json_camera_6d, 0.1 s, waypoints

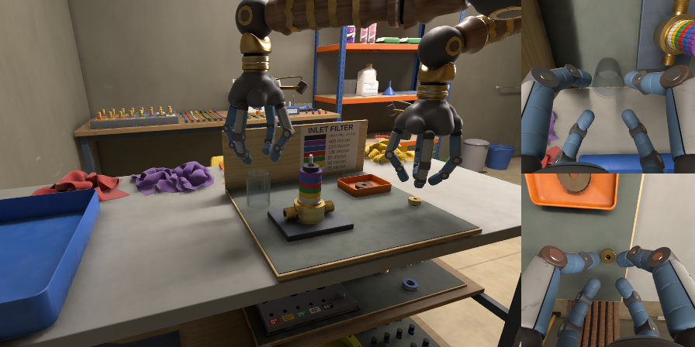R 375 7 710, 2 95 33, 92 11 -37, 40, tips 0 -30 179, 30 0 179, 0 30 179, -30 0 179. L -8 -51 704, 1 95 33, 88 15 -46, 70, tips 0 45 179, 45 0 179, 0 -45 179, -44 0 179. Camera 331, -2 -95 -33
{"right": {"position": [0.375, 0.007, 0.710], "rotation": [0.390, -0.307, 0.868, 0.921, 0.110, -0.375], "gripper": 0.040, "thumb": [0.000, -0.030, 0.179], "index": [0.030, 0.000, 0.179], "middle": [0.000, 0.030, 0.179], "ring": [-0.030, 0.000, 0.179]}, "left": {"position": [-0.008, -0.051, 0.704], "rotation": [0.479, -0.290, 0.828, 0.878, 0.148, -0.456], "gripper": 0.070, "thumb": [0.000, 0.045, 0.179], "index": [0.045, 0.000, 0.179], "middle": [0.000, -0.045, 0.179], "ring": [-0.044, 0.000, 0.179]}}

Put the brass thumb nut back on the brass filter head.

{"right": {"position": [0.375, 0.007, 0.711], "rotation": [0.405, -0.306, 0.862, 0.914, 0.115, -0.388], "gripper": 0.040, "thumb": [0.000, -0.030, 0.179], "index": [0.031, 0.000, 0.179], "middle": [0.000, 0.030, 0.179], "ring": [-0.031, 0.000, 0.179]}, "left": {"position": [-0.007, -0.029, 0.711], "rotation": [0.469, -0.296, 0.832, 0.883, 0.136, -0.450], "gripper": 0.071, "thumb": [0.000, 0.045, 0.179], "index": [0.045, 0.000, 0.179], "middle": [0.000, -0.045, 0.179], "ring": [-0.044, 0.000, 0.179]}}
